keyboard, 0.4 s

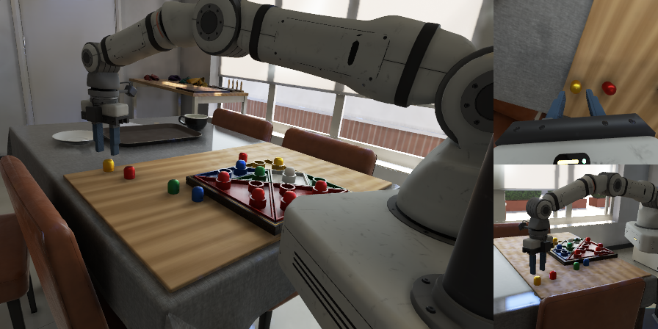R -344 250 786, 0 100 0, 93 0 -37, 39. Camera 321, 3 32 95, 100 -9 0

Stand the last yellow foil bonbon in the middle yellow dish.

> f5
